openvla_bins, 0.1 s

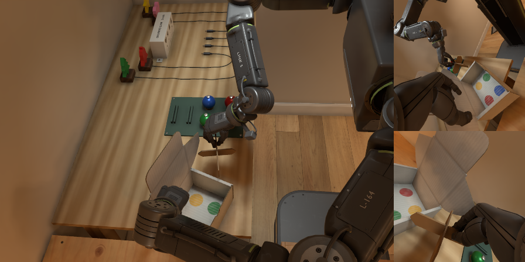R 55 34 1049, 3 61 79, -99 -7 9, 0, tips 12 32 105, 21 42 106, 6 45 104, -8 36 47, -18 35 42. L -52 191 853, -16 51 84, -43 74 -53, 25, tips 13 -13 105, 13 -64 105, 5 -37 63, -9 -34 56, -18 -33 50. Base. Camera 983, -10 -62 -78

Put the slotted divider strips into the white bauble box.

131 123 128 128 128 128 0 128 128 128 128 128 128 128 128 128 128 128 128 128 128 128 128 133 136 128 130 129 59 128 127 128 128 131 128 128 128 128 128 128 128 128 128 128 128 128 128
